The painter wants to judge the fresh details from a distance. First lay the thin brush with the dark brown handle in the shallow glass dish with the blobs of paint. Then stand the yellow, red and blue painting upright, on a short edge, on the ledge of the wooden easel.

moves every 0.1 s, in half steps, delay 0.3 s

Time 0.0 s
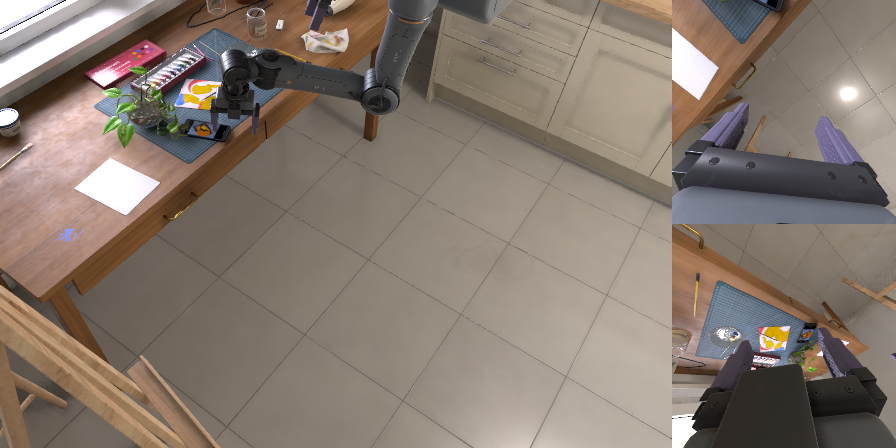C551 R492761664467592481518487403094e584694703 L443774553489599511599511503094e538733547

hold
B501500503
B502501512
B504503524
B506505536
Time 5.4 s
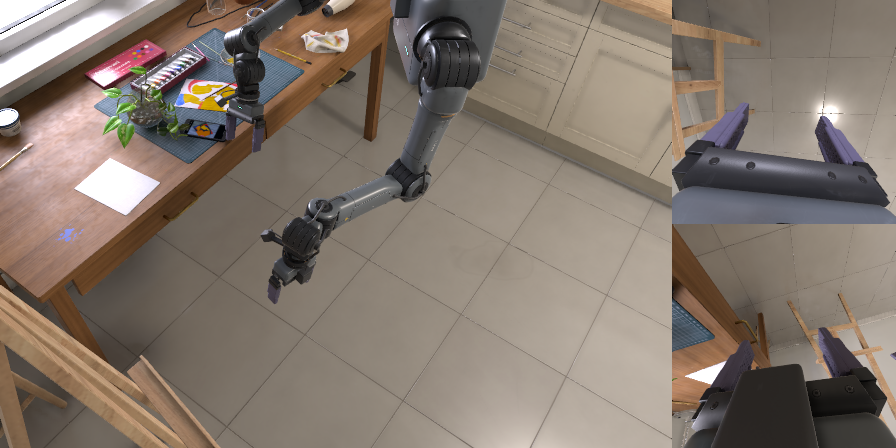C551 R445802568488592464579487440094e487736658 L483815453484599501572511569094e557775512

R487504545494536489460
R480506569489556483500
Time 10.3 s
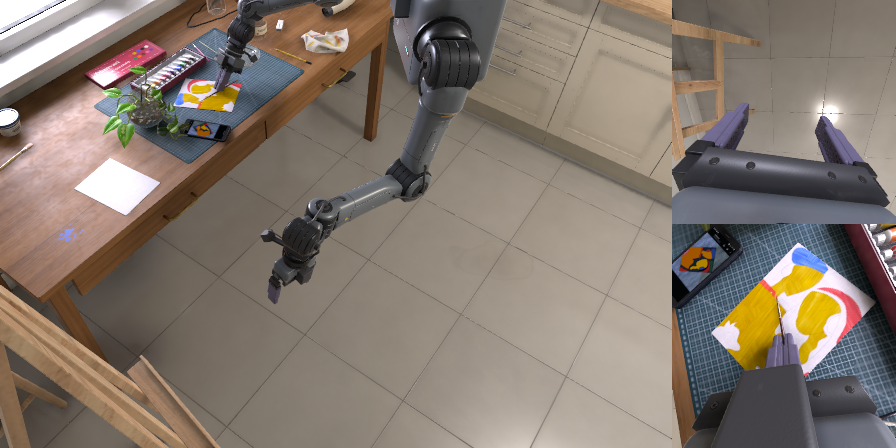C551 R411831667459580457428500569004e504742681 L483815453484599501572511569094e557775512

R537454575505548484500
R547486598505562479500
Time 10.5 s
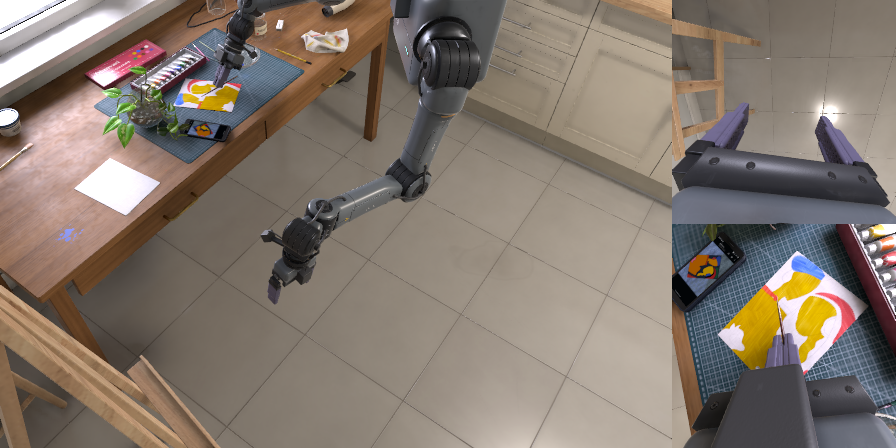C551 R411826667459581458429500570004e508743685 L483815453484599501572511569094e557775512

R550500605504568482500
R550502605506570486500e557506527
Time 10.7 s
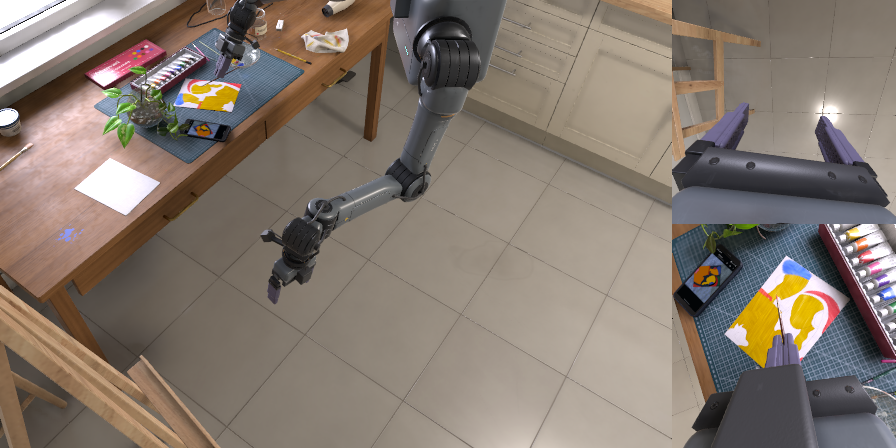C551 R413818672458583464437502578004e514742691 L483815453484599501572511569094e557775512

R548504604506570490500
R546508596506566495500
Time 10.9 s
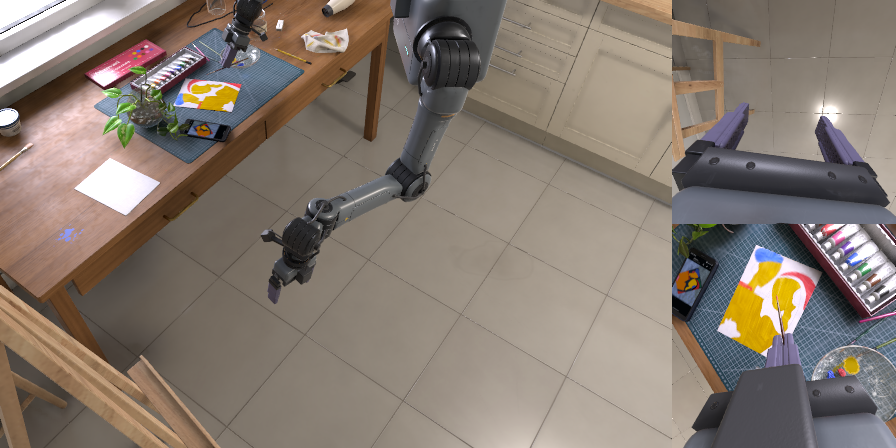C551 R418816683457587475457504590004e521742696 L483815453484599501572511569094e557775512

R536506578507552496500
R525504552505536497500
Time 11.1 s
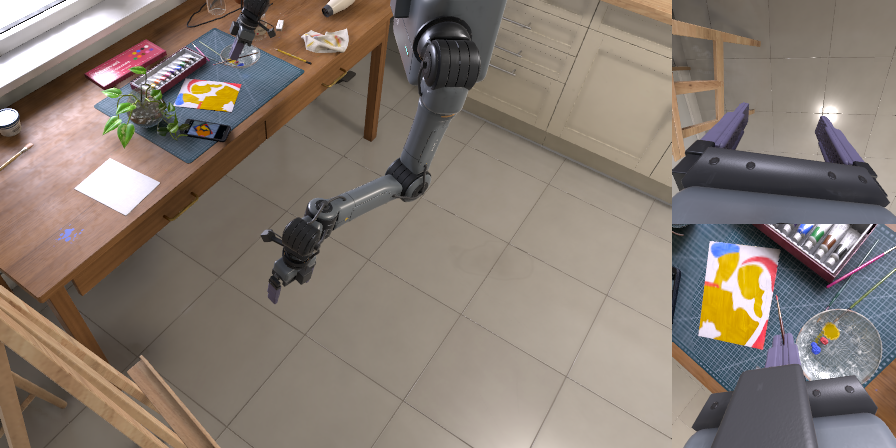C551 R424816694457590489483504598004e527743699 L483815453484599501572511569094e557775512

R511502526503518501500
R504502507
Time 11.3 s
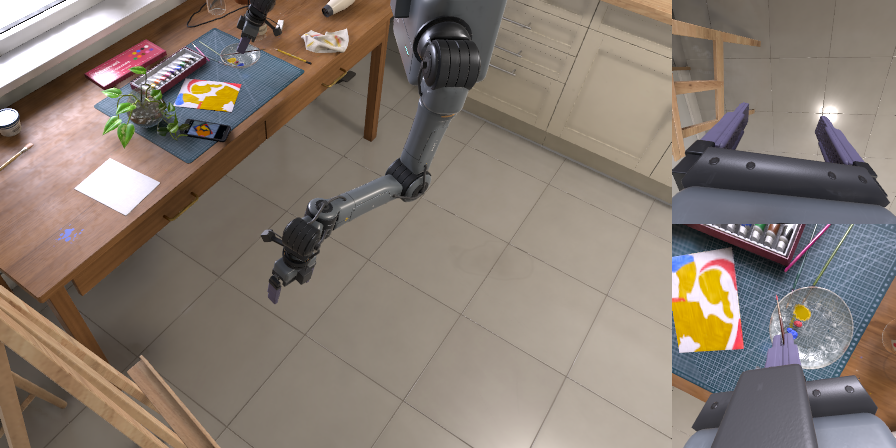C551 R429817705458591502509502600004e533743701 L483815453484599501572511569094e557775512

R500500500500500500500
R500500500
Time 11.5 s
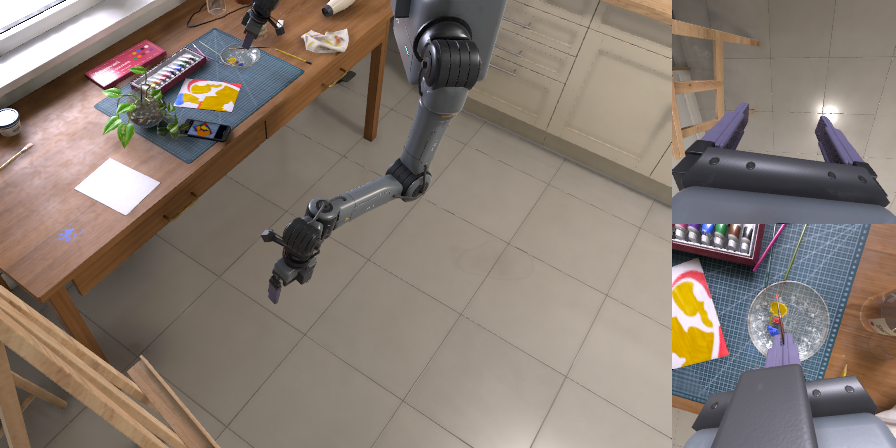C551 R432817711460591509523500597004e535743702 L483815453484599501572511569094e557775512

R500504500
R499524498
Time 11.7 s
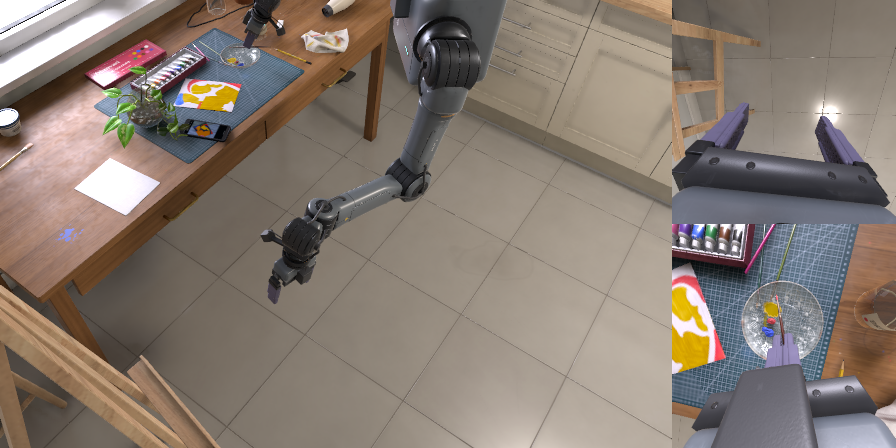C551 R433817712460591511525500597004e536743702 L483815453484599501572511569094e557775512

R498544496
R498544496
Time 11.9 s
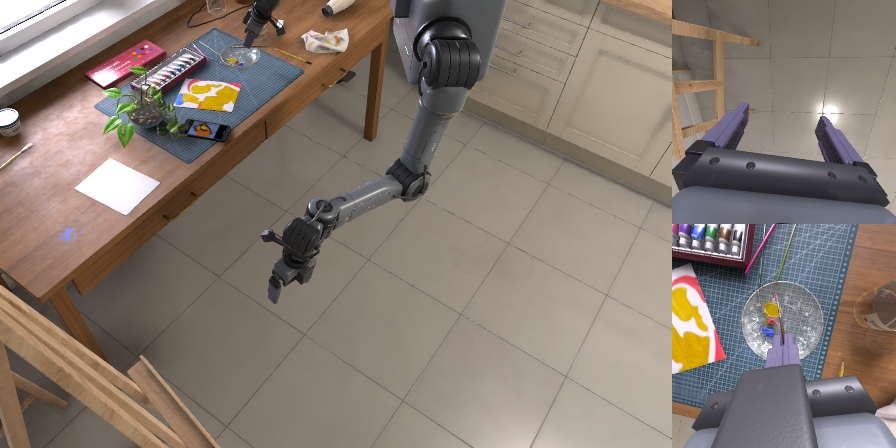C551 R433817712460591511525500597004e536743702 L483815453484599501572511569094e557775512

R499532498
R500516500
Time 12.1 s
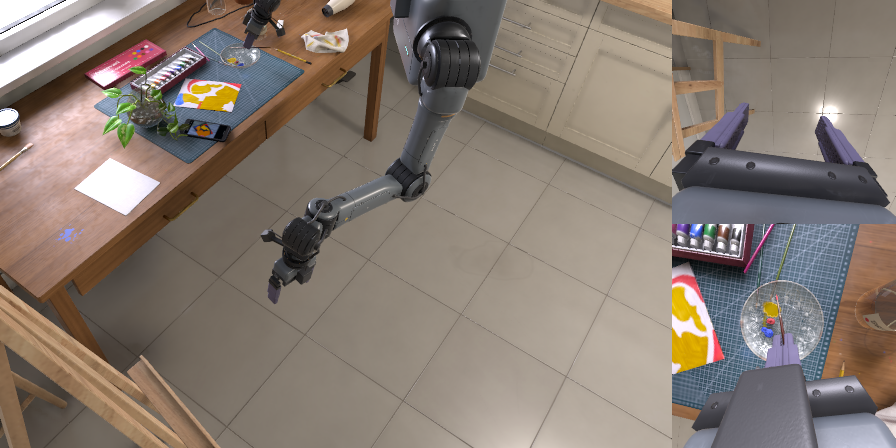C551 R433819713460591511525500597004e536744702 L483815453484599501572511569094e557775512

hold
R501500502
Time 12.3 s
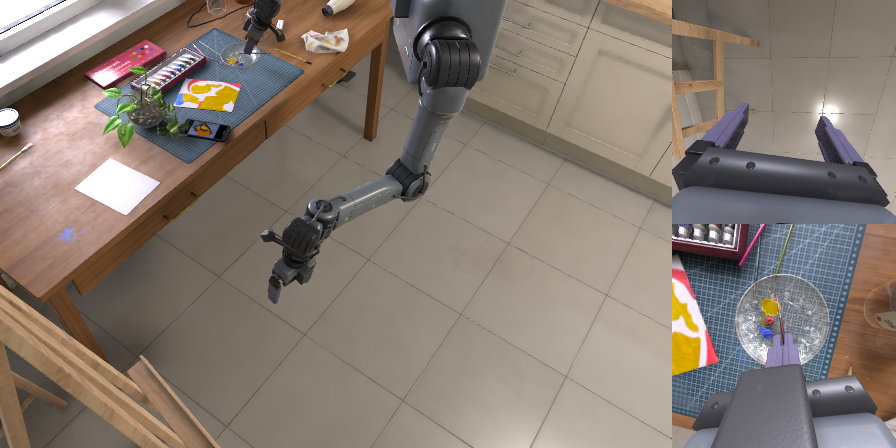C551 R433823712460591510525500597004e535746700 L483815453484599501572511569094e557775512

hold
hold
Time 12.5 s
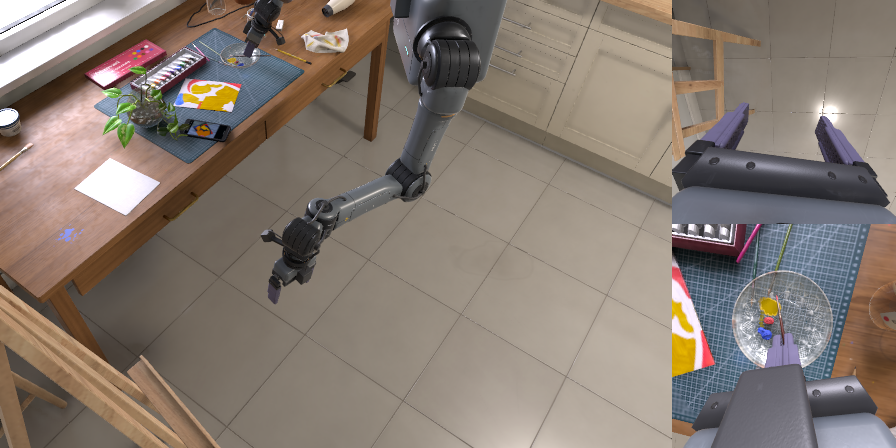C551 R432826712460591510525500597004e535746699 L483815453484599501572511569094e557775512

hold
R500500500500500500513
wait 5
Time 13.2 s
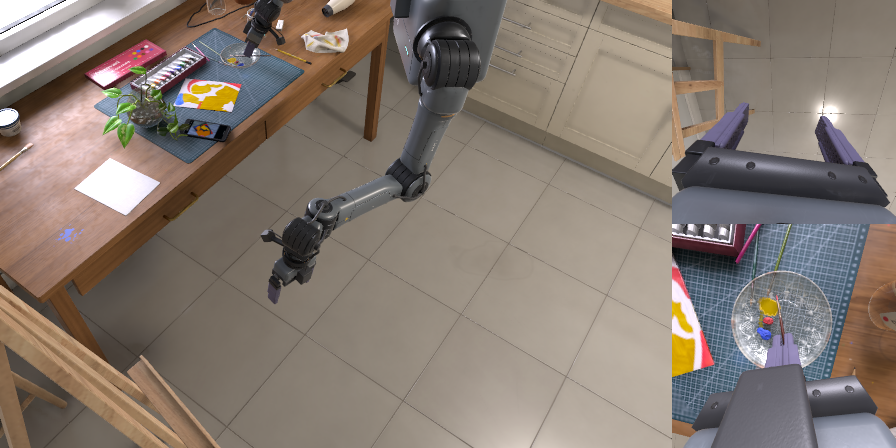C551 R433826712460591510525500597004e535746699 L483815453484599501572511569094e557775512

hold
hold
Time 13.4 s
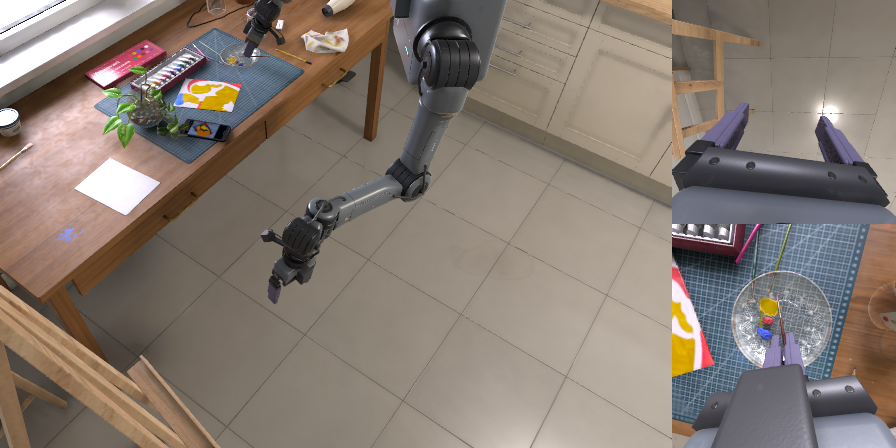C551 R433826712460591510525500597015e535746699 L483815453484599501572511569094e557775512

R499476498500500500540
R495450494500498500540
R480434474499494503540
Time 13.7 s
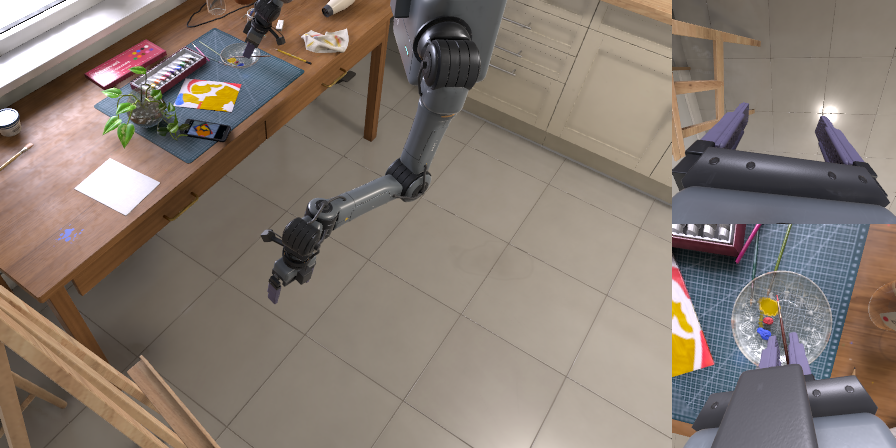C551 R433826712460591510525500597017e535746699 L483815453484599501572511569094e557775512

R465434451498490505539
R450454427500486509500
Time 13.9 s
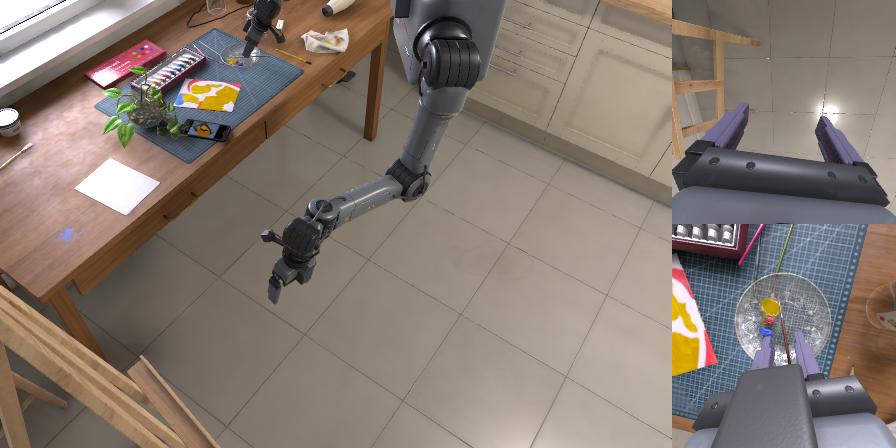C551 R432823712460591510525500597038e535746700 L483815453484599501572511569094e557775512

R439476410499482512500
R435494403500480513500
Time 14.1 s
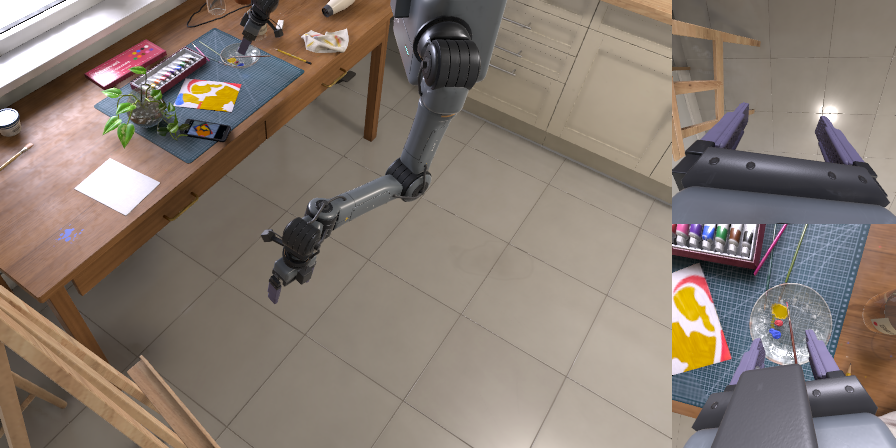C551 R430815708458590509522501598067e535744701 L483815454484599501572511569094e557775512

R435504406500482513500
R436516407500482513500
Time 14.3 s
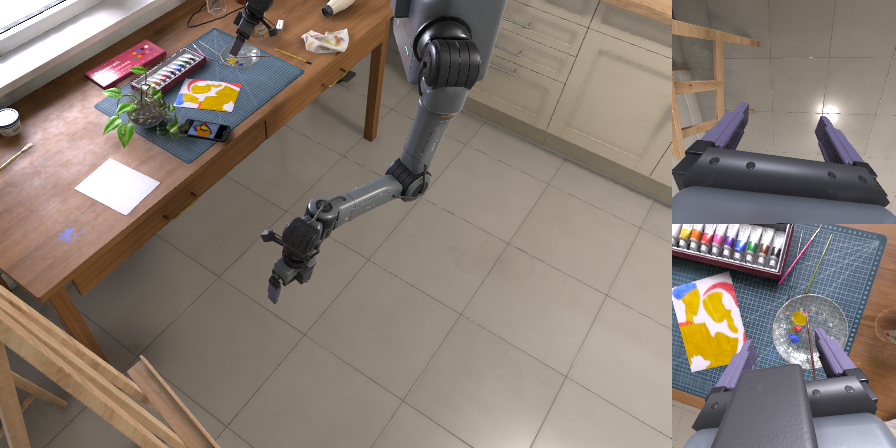C551 R424811700454589507516501599084e532745700 L483815453484599501572511569094e557775512

R438522408500482513500
R443530413500482513500
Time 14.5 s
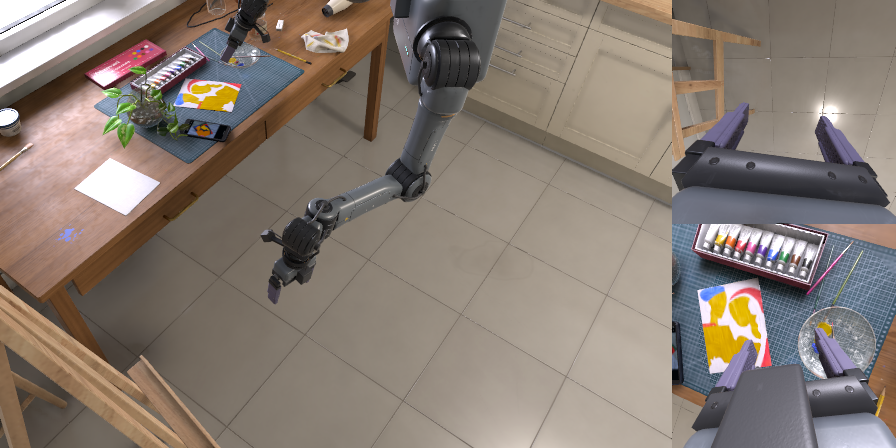C551 R416811689449586503508501600084e528747696 L483815453484599501572511569094e558775512

R447534421500484513500
R459530440501488511500
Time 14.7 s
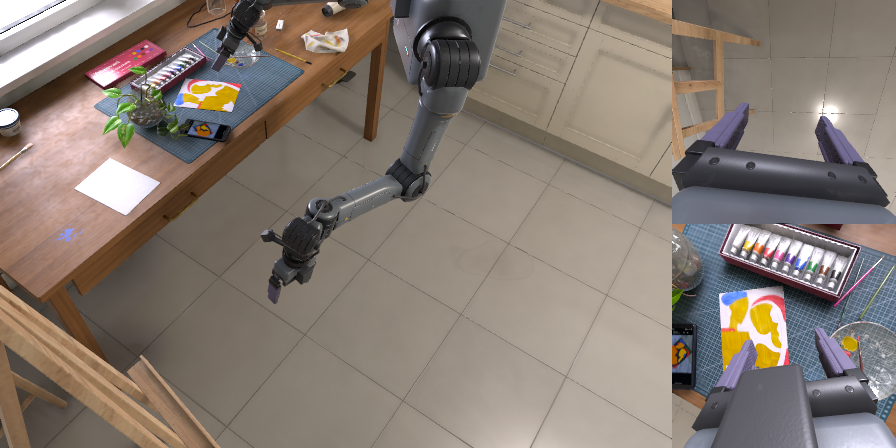C551 R409813679445584500502502600084e524749691 L483815453484599501572511569094e558775512

R473520458502492508500
R487510480
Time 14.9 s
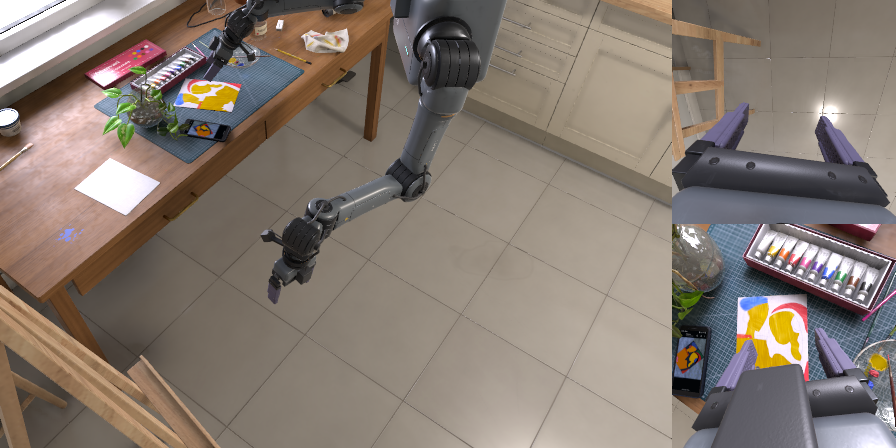C551 R403816669442581496495501600084e520751686 L483815453484599501572511569094e558775512

R497504495
hold
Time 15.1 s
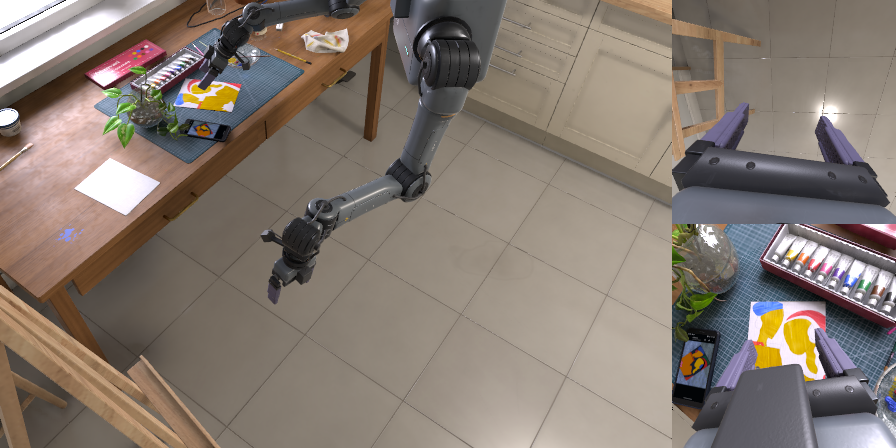C551 R398819663439579494491501600084e516752682 L483815453484599501572511569094e558775512

hold
R497524504500510500500
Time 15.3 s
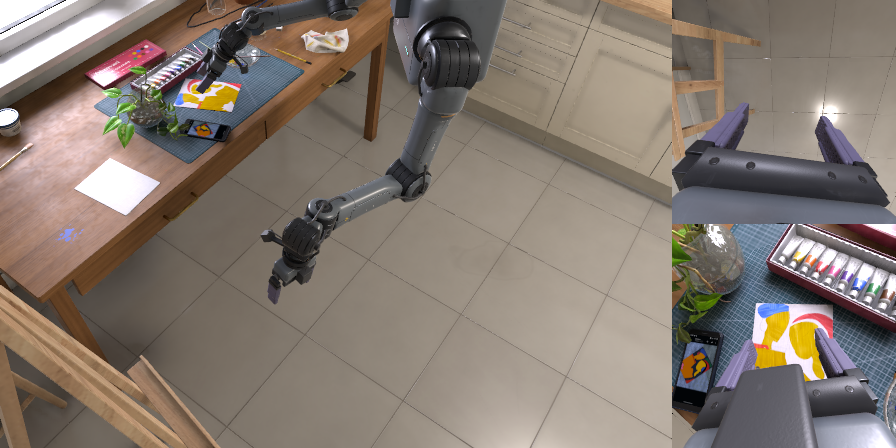C551 R397820662438578494490500599084e515753680 L483815453484599501572511569094e558775512

R497544506498520501500
R499548503498518501500
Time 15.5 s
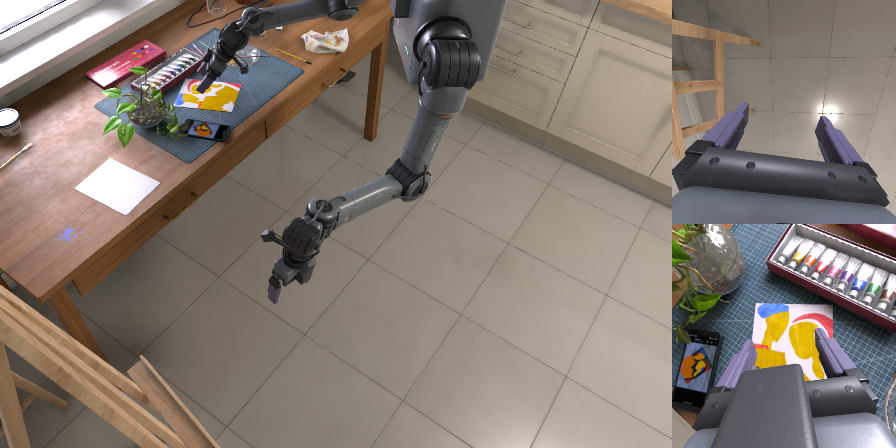C551 R397820662438578494490500599084e515753680 L483815453484599501572511569094e557775512

R499542503501512502500
R498534505
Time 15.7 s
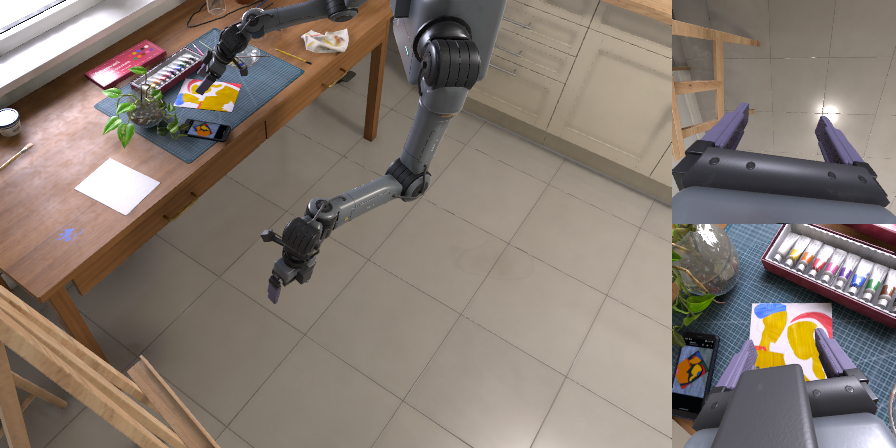C551 R397823662438578497495500600084e515753679 L483815453484599501572511569094e557775512

R501528502
R510516502500498500500
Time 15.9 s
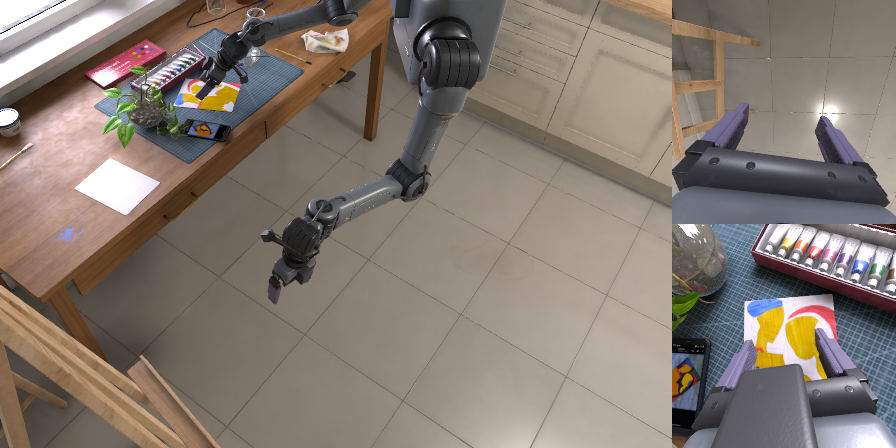C551 R397829662437578500501501600084e515755676 L483815453484599501572511569094e557775512

R525516500501496497500
R544518502500492496500
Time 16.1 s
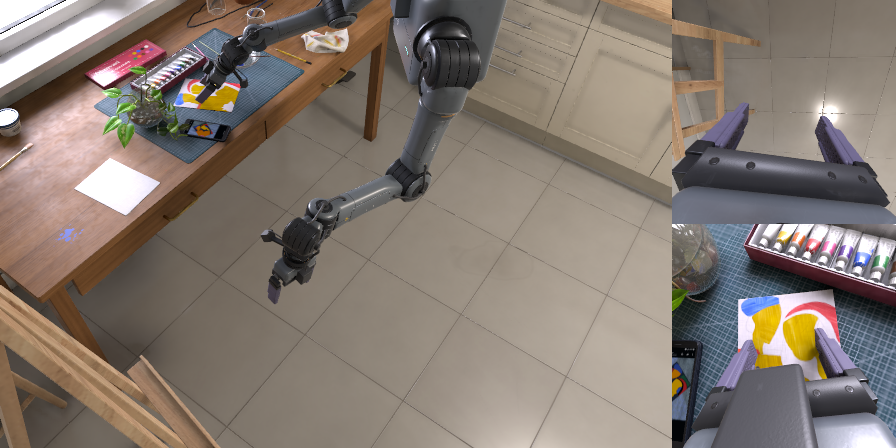C551 R396831663437577501503500600084e514756674 L483815453484599501572511569094e557775512

R560518502500488496500
R573518502500486496500e548500545
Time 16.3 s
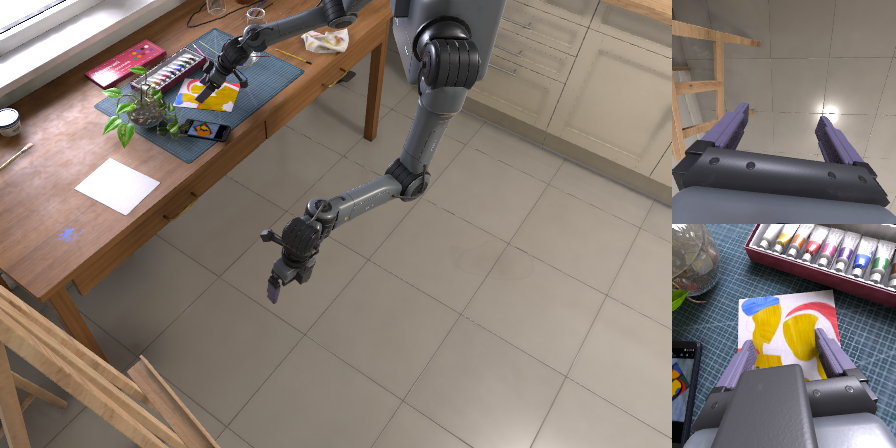C551 R396831663436577501502500600084e514756674 L482815453484599501572511569094e557775512

R578518502500486496500
R580518501501484493500
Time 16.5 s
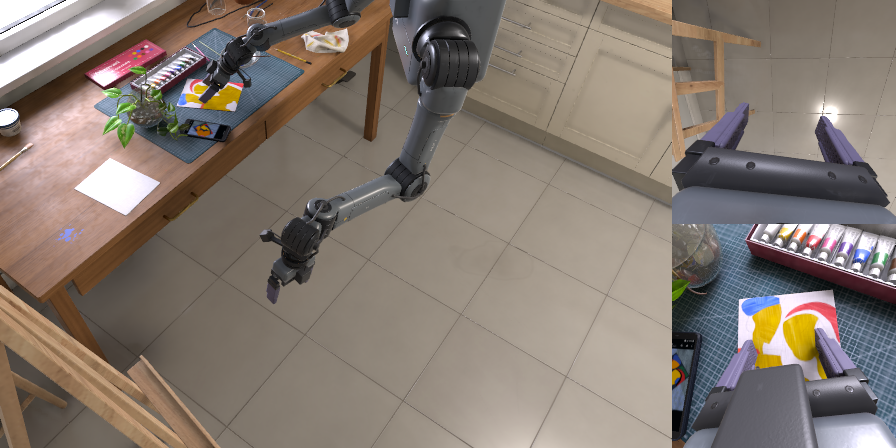C551 R400831663436577499499500600084e517756676 L482815453484599501572511569094e557775512

R580518501501484493500
R580518501500484496500
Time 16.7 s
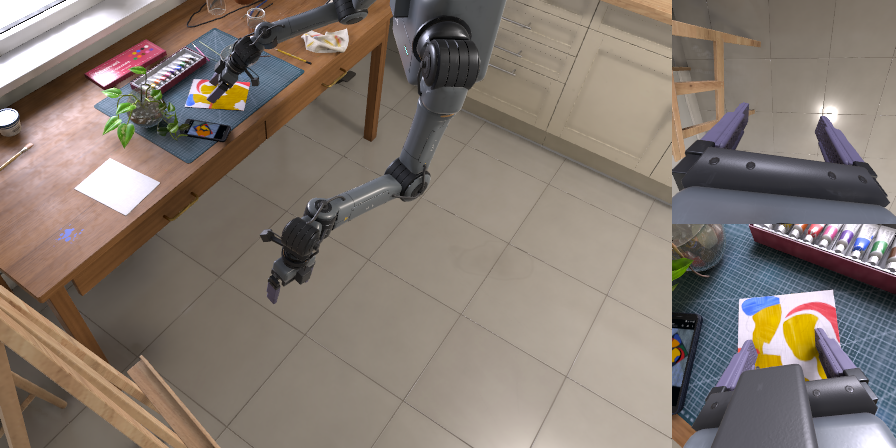C551 R407831663436577496494500600084e523756681 L483815453484599501572511569094e557775512

R581518500500484496500
R581518500502484495500
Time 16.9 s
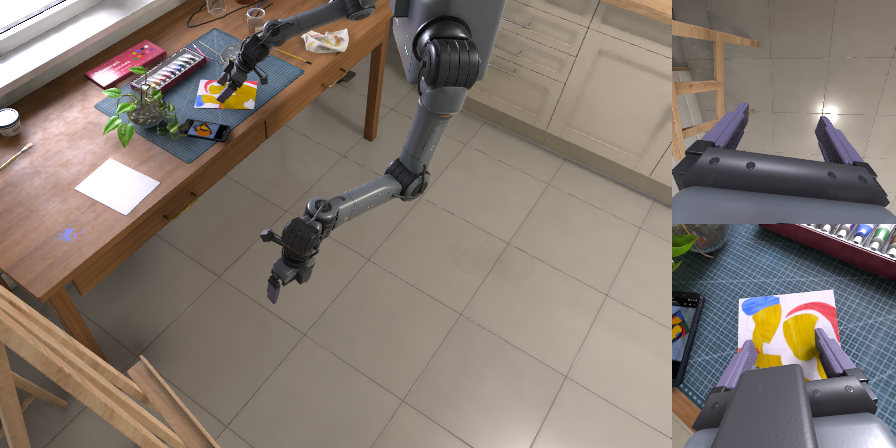C551 R414831664437577493488500599084e529756686 L483815453484599501572511569094e557774512

R581518500502484495500
R581518500500484496500
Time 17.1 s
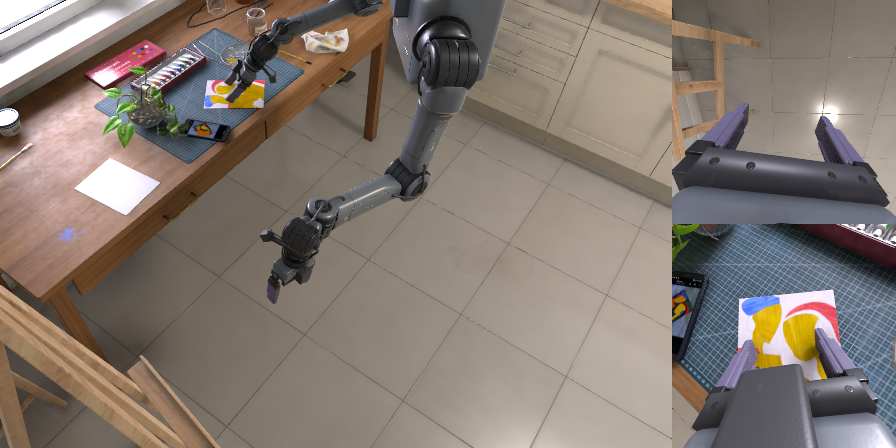C551 R422831664437577489483500599084e535755690 L483815453484599501572511569094e557775512

R580518498500484496500
R576518499502484495500
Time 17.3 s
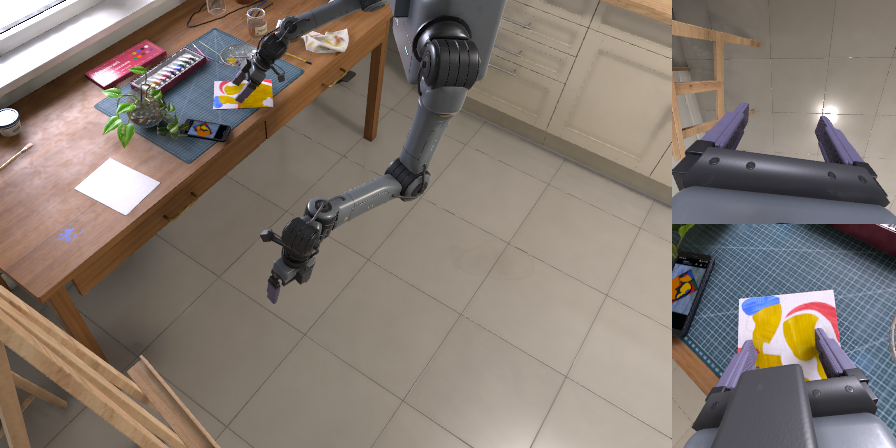C551 R429831664438577486478500598084e540753694 L483815453484599501572511569094e557775512

R569518498502486495500
R555518498502490495500
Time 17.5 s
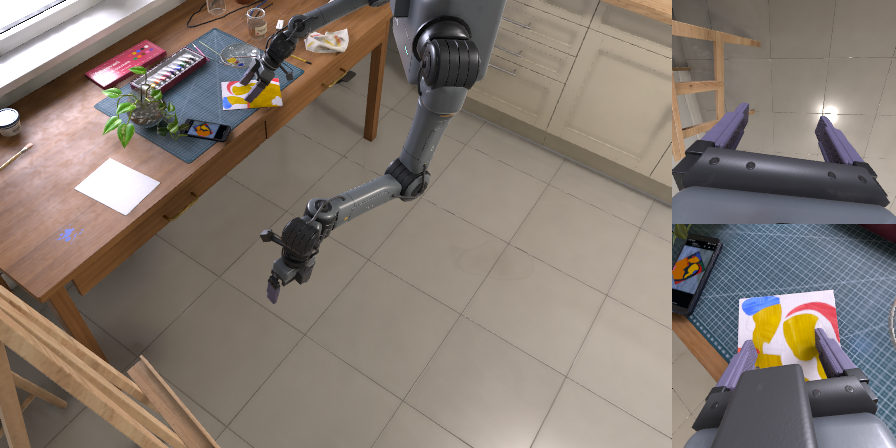C551 R436831664438576482473500596084e546751698 L483815453484599501572511569094e557775512

R541518497502492495500
R529518499
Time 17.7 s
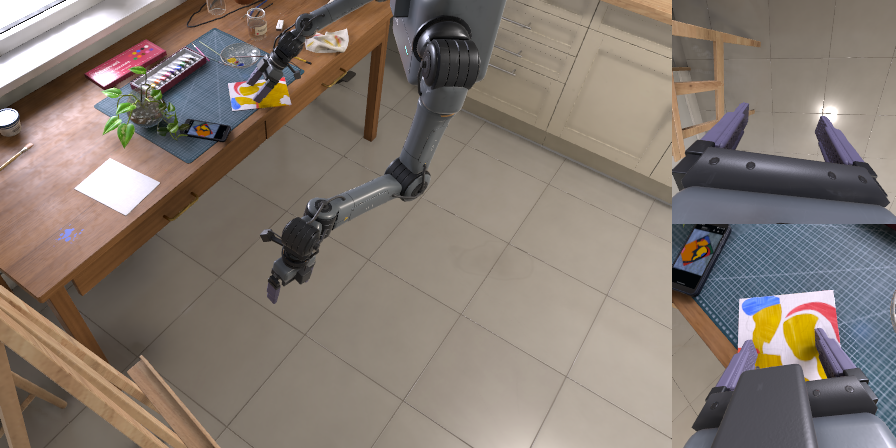C551 R443831664439576479468500595084e550748701 L483815453484599501572511569094e557774512

hold
hold
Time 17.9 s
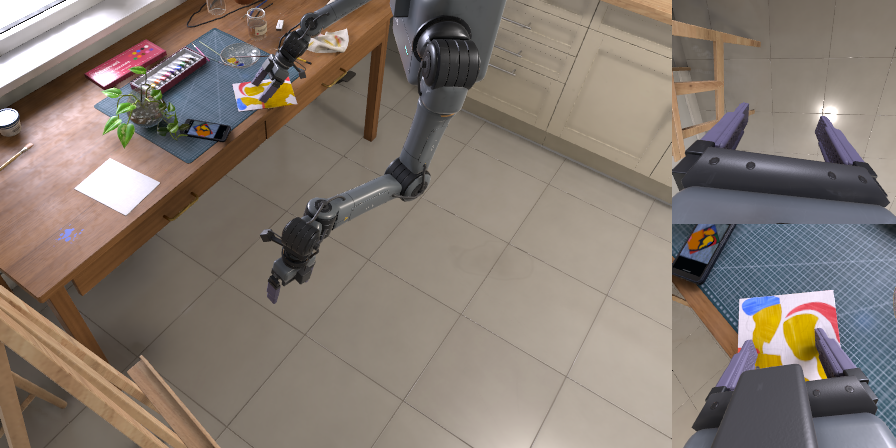C551 R446831664439576478465500594084e553746703 L483815454484599501572511569094e557774512

hold
R517492498502498495460
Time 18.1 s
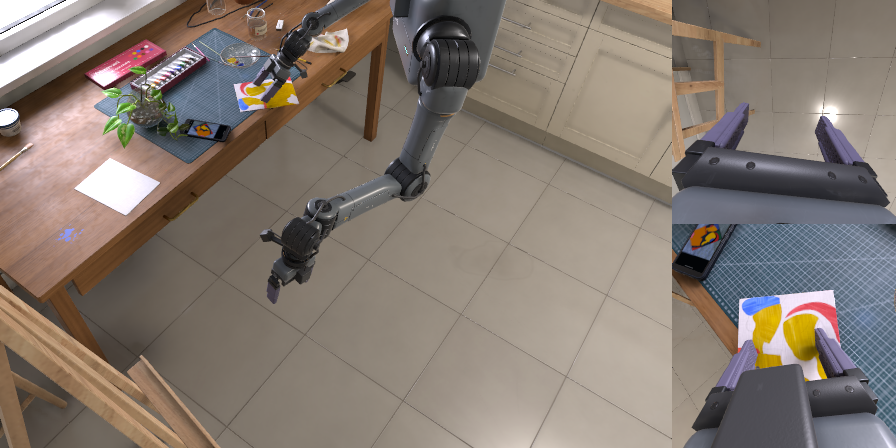C551 R447831664440576477464500593084e554745704 L483815453484599501572511569094e557775512

R520464496500500496460
R526432493488514504460
R543426487478530509500e562458528
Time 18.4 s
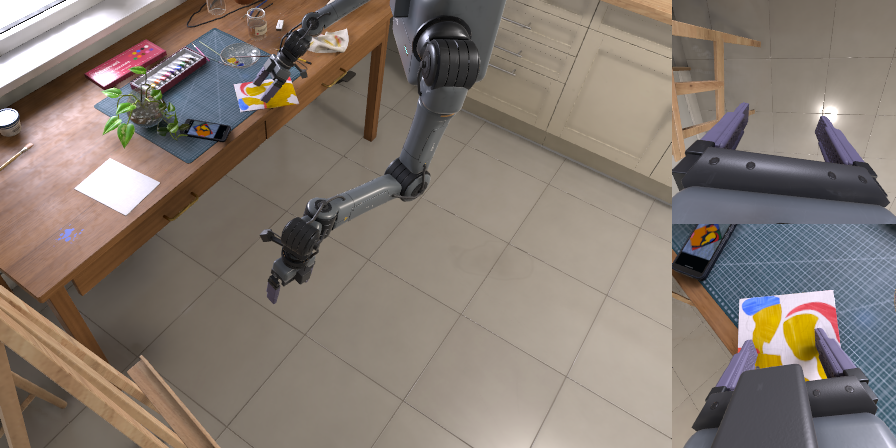C551 R447831664440576477464500593084e554745704 L483815453484599501572511569094e557775512

R565448477467544515467
R580474472457552518500
